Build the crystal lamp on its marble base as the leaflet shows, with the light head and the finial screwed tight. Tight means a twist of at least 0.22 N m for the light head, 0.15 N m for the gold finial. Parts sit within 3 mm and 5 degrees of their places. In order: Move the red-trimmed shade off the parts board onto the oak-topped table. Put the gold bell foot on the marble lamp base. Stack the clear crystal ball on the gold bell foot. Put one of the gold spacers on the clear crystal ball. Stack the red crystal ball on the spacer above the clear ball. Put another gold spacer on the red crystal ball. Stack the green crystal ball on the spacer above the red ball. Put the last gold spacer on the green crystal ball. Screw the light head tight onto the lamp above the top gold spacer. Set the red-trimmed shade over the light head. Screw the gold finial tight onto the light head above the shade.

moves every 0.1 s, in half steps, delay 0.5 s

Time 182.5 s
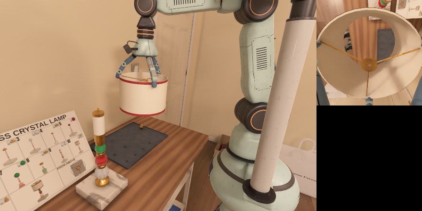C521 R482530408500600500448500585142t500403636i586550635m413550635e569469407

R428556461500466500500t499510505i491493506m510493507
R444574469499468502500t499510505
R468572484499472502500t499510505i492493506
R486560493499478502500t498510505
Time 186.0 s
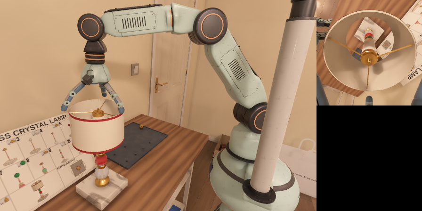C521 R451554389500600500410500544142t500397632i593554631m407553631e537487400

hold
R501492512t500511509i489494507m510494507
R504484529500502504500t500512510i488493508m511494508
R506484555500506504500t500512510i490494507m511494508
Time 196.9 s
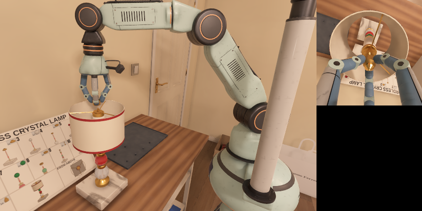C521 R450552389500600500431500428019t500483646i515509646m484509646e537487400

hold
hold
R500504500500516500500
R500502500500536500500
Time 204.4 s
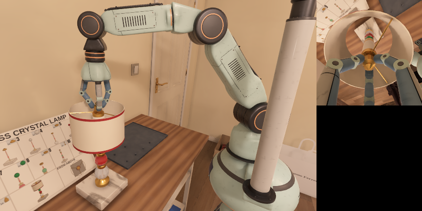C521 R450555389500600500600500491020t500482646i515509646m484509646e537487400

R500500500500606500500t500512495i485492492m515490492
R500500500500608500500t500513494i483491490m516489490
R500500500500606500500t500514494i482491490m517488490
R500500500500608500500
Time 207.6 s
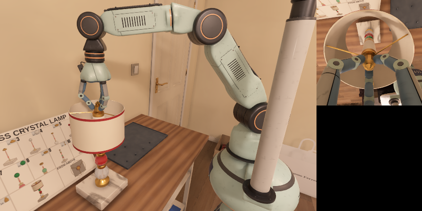C521 R450555389500600500595500532019t500482646i515509646m484509646e537487400

R500500500500476500500t500498500i502501500m498501500
R500500500500458500500t500496500i503502500m497502500
R500500500500430500500i503501500
R500500500500406500500i502501500
R500500500500394500500i502501500m498501500
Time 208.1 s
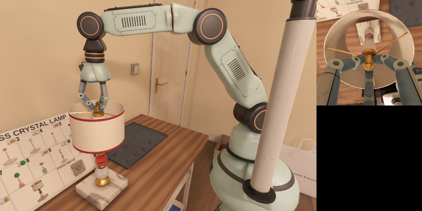C521 R450555389500600500593500537022t500481646i516510647m483509647e537487400

R500500500500392500500t500499500i502501500
R500500500500392500500
R500500500500394500500m500501500
R500500500500392500500t500499500
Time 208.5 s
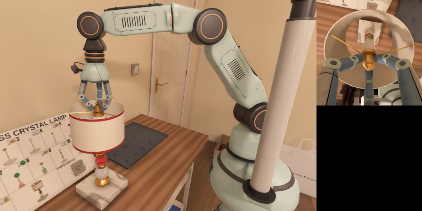C521 R450555389500600500558500582028t500478646i519511646m480511647e537487400

R500500500500392500500
R500500500500392500500
R500500500500394500500
R500500500500392500500
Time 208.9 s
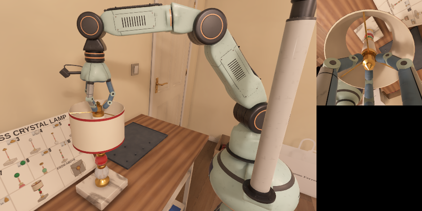C521 R450555389500600500480500598031t500477646i520512647m479512647e537487400

R500500500500392500500
R500500500500392500500
R500500500500392500500
R500500500500394500500
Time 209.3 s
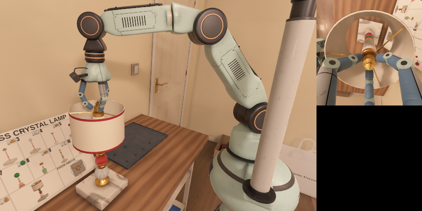C521 R450555389500600500421500562031t500476646i520512647m480512647e537487400

R500500500500394500500
R500500500500392500500
R500500500500392500500
R500500500500394500500
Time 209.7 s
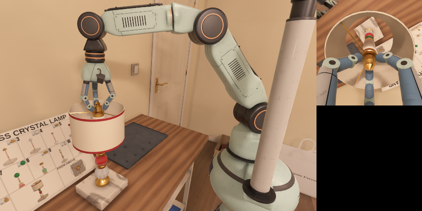C521 R450555389500600500403500475031t500476646i520512647m480512647e537487400

R500500500502392501500
R500500500502392501500
R500498500500394500500
R500500500500394500500
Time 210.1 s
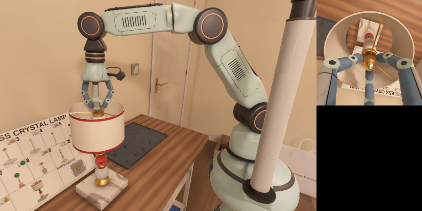C521 R450555389500600499451499413031t500476646i520512647m480512647e537487400

R500500500500390500500
R500500500500392500500
R500500500502394501500
R500500500502394501500
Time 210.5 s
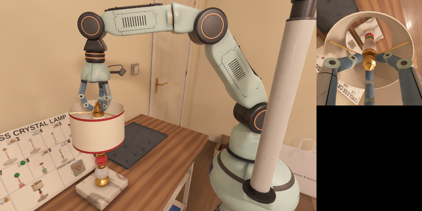C521 R450555389500600499529500404031t500476646i520512647m480512647e537487400

R500500500500398500500
R500500500500438500500
R500500500500478500500
hold
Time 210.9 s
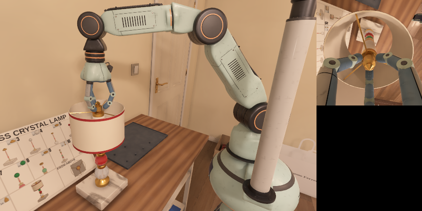C521 R450555389500600500584500446031t500476646i520512647m480512647e537487400

hold
Rt500504500i496497500m505497500
hold
Rt500504500i496497500m505497500
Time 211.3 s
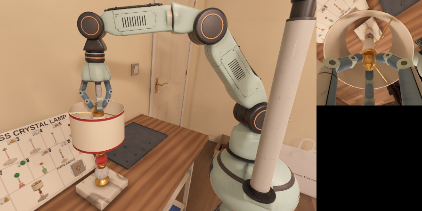C521 R450555389500600500600500493031t500476646i520512647m480512647e537487400

Rt500504500i495498500m501499499
Rt500500501i499500500m502499499
Rt500505498i492496496m509495496
Rt500510495i487492492m515491492
Rm515491492
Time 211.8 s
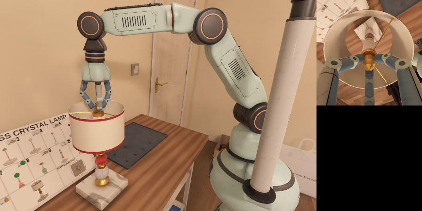C521 R450555389500600500600500492023t500480647i516510647m483510647e537487400

R500500500500504500500
R500498500500522500500
R500498500500546500500
R499500502500574500500
R499498502500594500500
R499498502500604500500t500511495i485493492m515490492
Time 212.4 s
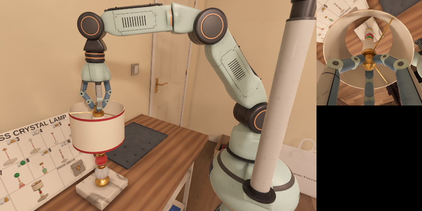C521 R450555389500600500600500491020t500481646i515509646m484509646e537487400

R499500502500606500500t500512494i483492491m516489490
R500498500500606500500t500513493i481491489m518487489
R500498500500608500500
R499498502500608500500
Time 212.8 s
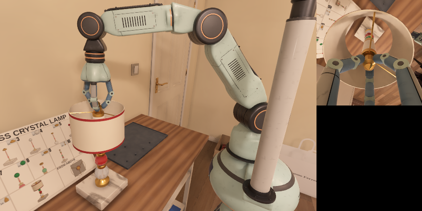C521 R450555389500600500576500435020t500481646i516508646m485510646e537487400

R499498502500606500500t500513494
R499498502500606500500
R502498501500608500500
R502498501500608500500
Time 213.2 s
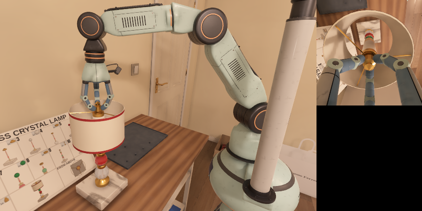C521 R450555389500600500505500400020t500482645i516508646m485510646e537487400

R502498501500608500500
R502498501500608500500
R500498500500608500500
R500498500500608500500i480492490m517487490
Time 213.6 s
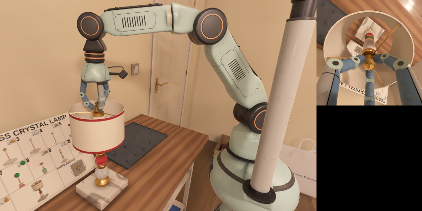C521 R450555389500600500431500427020t500482646i516508646m485510646e537487400

R502498501500608500500
R502498501499606502500
R502500501499606502500
R502500501500608500500
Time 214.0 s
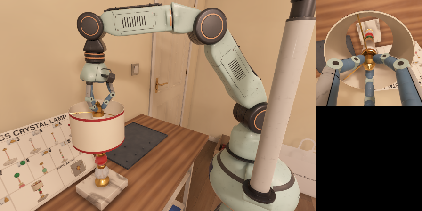C521 R450555389500600500400500501020t500482646i516508646m485509646e537487400

R500498500498606499500
R500498500500608500500
R500500500500606500500
R500500500500608500500
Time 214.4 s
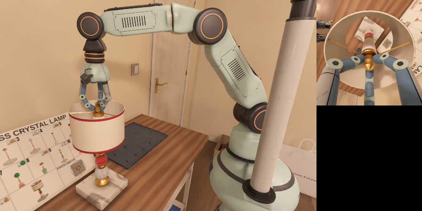C521 R450556389500600500431500573020t500482646i515508646m485509646e537487400

R500498500500608500500
R500500500500606500500
R500500500500608500500
R500498500500606500500
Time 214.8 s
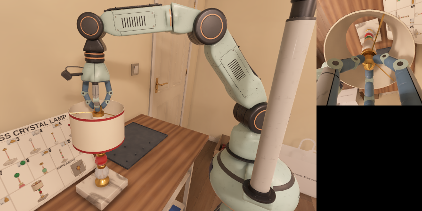C521 R450556389500600500506500600020t500482646i515508646m485509647e537487400

R500500500500598500500
R500500500500562500500
R500498500502524501500
Rt500511495i484494492m515489491
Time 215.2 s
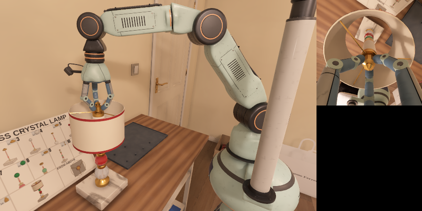C521 R450556389501600500576500565020t500482646i515508646m485509647e536487400

Rt500509496i487495494m512490493
Ri487495493
hold
Rm513491493
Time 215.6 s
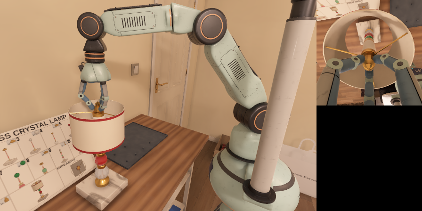C521 R450556389500600500595500532020t500482646i515508646m484509647e537487400

hold
hold
R499498502500498500500t500505498i493497497m507495497
R499498502500492500500t500499500i499500500m500499500
R500498500500476500500t500498500i502501500m498501500
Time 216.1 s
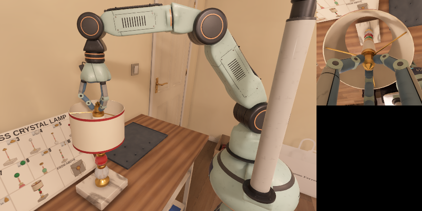C521 R450555389500600500595500532020t500481646i515509646m484509647e537487400

R500498500500458500500t500496500i504502500m497502500
R498500499500428500500m498502499
R498502499500404500500
R500502500500396500500i502501500m498501500
R500500500500394500500
R500498500500392500500m499501500
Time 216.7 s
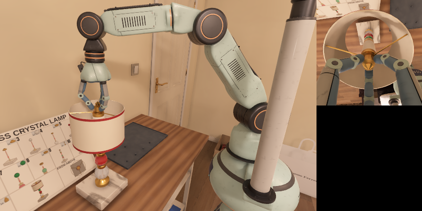C521 R450555389500600500588500548025t500478646i517510646m481510647e537487400

R500500500500394500500
R500500500500394500500i501500500
R500500500500394500500
R500500500500392500500
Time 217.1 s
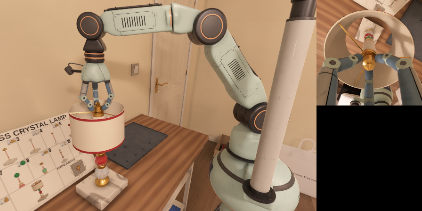C521 R450555389500600500540500592030t500477646i519511646m480511647e537487400

R500500500501392498500
R500500500501394498500
R500500500500394500500
R500500500500392500500
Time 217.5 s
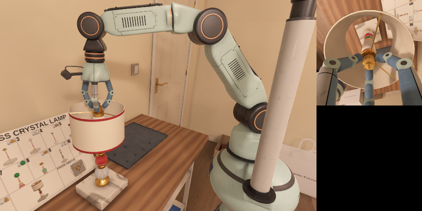C521 R450555389500600500452500588031t500477646i520512646m479512647e537487400

R500500500500392500500
R500500500500394500500
R500500500500394500500
R500500500501392498500
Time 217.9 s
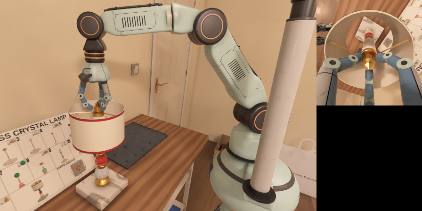C521 R450555389500600500403500526031t500477646i521512647m479512647e537487400

R500500500501390498500
R498500499500392500500
R500500500500394500500
R500500500500394500500
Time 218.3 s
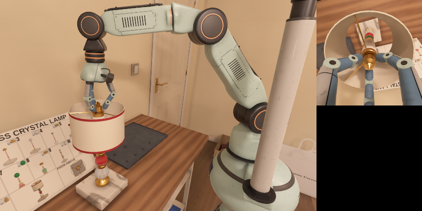C521 R450555389500600500410500457031t500477646i521512647m479512647e537487400

R500500500500394500500
R500500500500394500500
R500500500500394500500
R500500500500392500500
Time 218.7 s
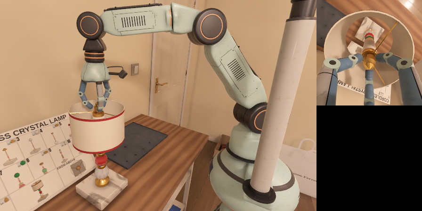C521 R450555389500600500480500402031t500477646i521512647m479512647e537487400

R500500500500392500500
R500500500500392500500
R500500500500398500500
R500500500500436500500
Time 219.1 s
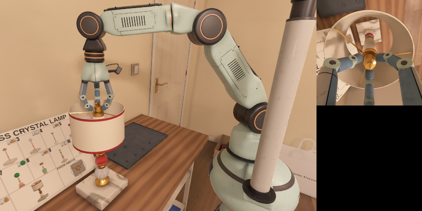C521 R450555389500600500557500418031t500477646i521512647m479512647e536487400

hold
hold
hold
Rt500504500i496498500m505497500
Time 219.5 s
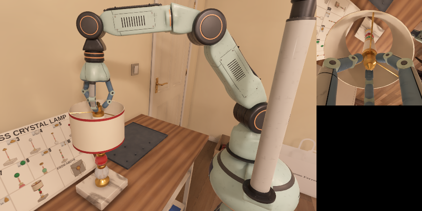C521 R450555389501600500598499482031t500477646i521512647m479512647e536487400

hold
Rt500504500i496498500m505497500
Rt500504500i496498500m501500499
Rt500504500i499500500
Rt500502499i496498498m505497498
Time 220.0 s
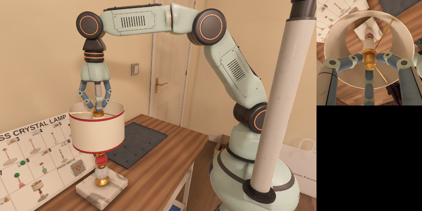C521 R450555389501600500600499492030t500477646i520511647m480511647e536487400

Rt500506496i489494494m513493494
Rt500509495i486492492m517490492
R500500500499512502500m515492493
R500500500499532502500
R500500500500560500500
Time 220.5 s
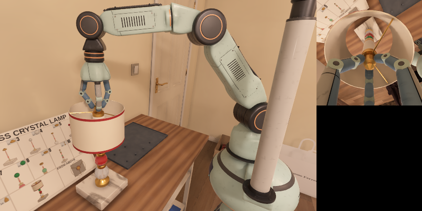C521 R450555389501600500600499492023t500482646i517510647m482510647e536487400

R500500500500586500500
R500500500500602500500t500510496i485495493m514491493
R500500500500606500500t500511495i482494492m515489492
R500500500500608500500t500513494i481493490m517488490
R500500500500606500500i480492490
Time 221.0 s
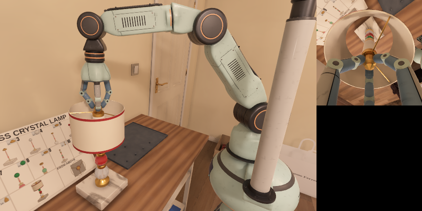C521 R450555389500600499597500475020t500482646i517508646m484510646e537487400

R500500500500608500500
R500500500500610500500
R500500500500608500500
R500500500498606499500
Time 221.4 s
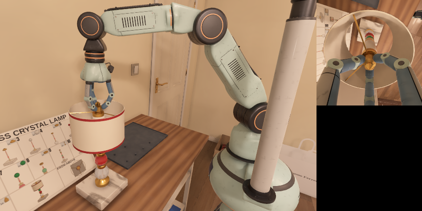C521 R450555389500600500553500415020t500482646i517508646m485509646e537487400

R498500499498606499500
R498500499500606500500
R500500500500608500500
R500500500500608500500i480493490m517488490
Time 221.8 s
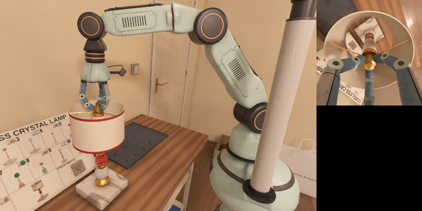C521 R450555389500600500475500403020t500482646i517508646m485509646e537487400

R498500499500608500500
R498500499500610500500
R499500502500608500500
R499500502500606500500
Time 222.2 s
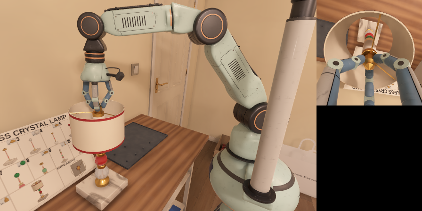C521 R450555389500600500413500451020t500482646i516508646m485509646e537487400

R500500500500608500500
R500500500499610502500
R500500500499608502500
R500500500500608500500
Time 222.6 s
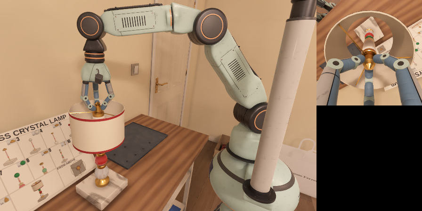C521 R450555389500600500405500530020t500482646i516509646m484508646e537487400

R499500502500606500500
R500500500500608500500
R500500500500606500500
R500500500500608500500
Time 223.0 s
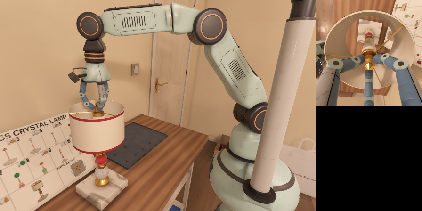C521 R450555389500600500466500594020t500482646i515509646m484508646e537487400

R500500500500608500500
R500500500500608500500
R500500500500582500500t500514493i482491490
R500500500500542500500
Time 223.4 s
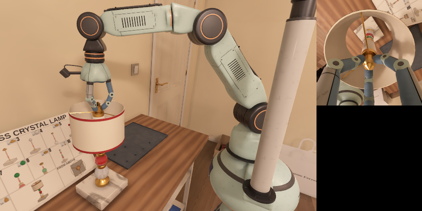C521 R450555389500600500544500590020t500482646i515509646m484508646e537487400

hold
hold
R500500500500498500500t500511495i486493493m514492493
R500500500500492500500t500504499i495498498m505497498
